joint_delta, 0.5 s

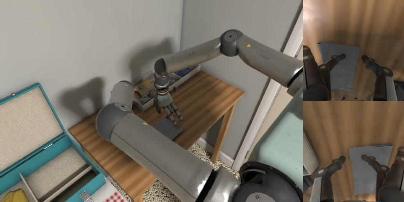R joints 98 10 -125 66 -64 23 -32, 622 -118 47, -6 0 -100, -100 0 6, 39, tips 0 -30 145, 23 102 129, 0 28 147, -23 103 129. L joints 99 11 -126 67 -63 24 -31, 619 125 50, -7 0 -100, 100 1 -7, 39, tips 0 30 145, 23 -102 130, 0 -27 146, -23 -103 129. Torso joints 703. Base. Camera 96 459 886, 53 -49 -69, -70 -71 -3

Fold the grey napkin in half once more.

R522523540569478457594499t500500500i500499500m500500500r500500500 L562609524670493423539501t500500500i500500500m500501500r500500500 B500500500
